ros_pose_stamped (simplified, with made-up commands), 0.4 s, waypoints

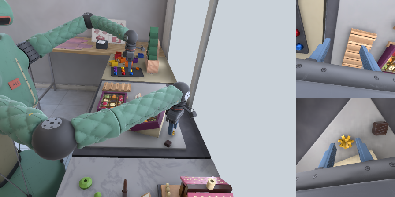R 958 -242 861, 0 0 -100, -54 -84 0, 47. L 734 284 960, 0 0 -100, -1 -100 0, 70. Base. Camera 745 -923 1428, 10 86 -50, 99 -6 9
right_pose: {position: {x: 0.9584, y: -0.2420, z: 0.8606}, orientation: {x: -0.959, y: 0.283, z: -0.001, w: 0.001}}
right_gripper: {position: 0.0470}
left_pose: {position: {x: 0.7344, y: 0.2842, z: 0.9604}, orientation: {x: -1.000, y: 0.006, z: 0.000, w: 0.000}}
left_gripper: {position: 0.0702}
base: {forward: 0.0000, left: 0.0000, turn_left: 0.000}

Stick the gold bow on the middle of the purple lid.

right_pose: {position: {x: 0.9583, y: -0.2419, z: 0.8477}, orientation: {x: -0.960, y: 0.279, z: -0.001, w: -0.003}}
left_pose: {position: {x: 0.7347, y: 0.2837, z: 0.9599}, orientation: {x: -1.000, y: 0.002, z: -0.001, w: 0.002}}
base: {forward: -0.0001, left: -0.0004, turn_left: -0.001}
